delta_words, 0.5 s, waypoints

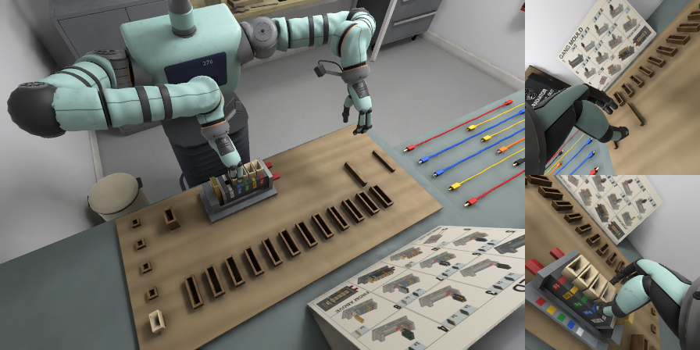R -75 534 393, 0 100 0, 45 0 -89, 23, tips 13 15 104, 13 64 105, 6 37 53. L 237 481 518, 0 100 1, -46 -1 89, 35, tips 12 -16 104, 18 -63 106, 4 -64 106. Camera 646, 0 81 59, 100 1 0

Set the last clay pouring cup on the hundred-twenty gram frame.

R left 25 up 39 near 55 open 12t500493500i500507500m500500509 L right 0 tipaway 0 open 1t500500500i500500500m500500500
